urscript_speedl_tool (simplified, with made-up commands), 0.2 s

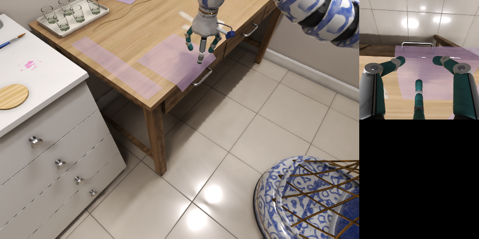R 84 509 640, -5 100 3, -91 -3 -41, 66, tips 0 -42 147, 36 20 147, -36 20 147. Camera 1289, 1 83 56, 100 -2 0

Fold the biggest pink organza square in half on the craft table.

speedl(in_tool([0.058, 0.027, -0.035, -0.29, -0.48, 0.13]), a=5)
rq_move(137)
set_thumb([0.000, 0.006, 0.000])
set_index([0.000, 0.000, 0.000])
set_middle([0.000, 0.000, 0.000])
